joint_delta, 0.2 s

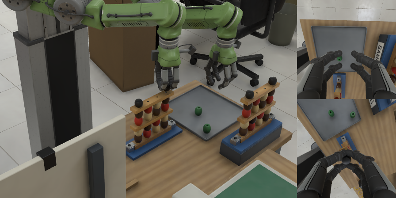R joints -34 -4 73 31 138 123 -163, 471 62 199, 0 0 -100, 90 -44 0, 0, tips 19 -5 146, 18 4 146, -18 4 145, -18 -6 145. L joints 12 9 18 81 52 -138 -140, 510 293 139, 0 0 -100, 100 1 0, 22, tips 19 19 147, 18 -19 146, -18 -19 147, -18 19 146. Torso joints 846. Base. Camera 1361 -853 1019, -60 57 -57, 67 74 3

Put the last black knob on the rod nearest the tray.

R500501490503506489507500t500524486i500465476m500466477r500532478 L500500500500500500500499t500499500i500501500m500500500r500499500 B500500500
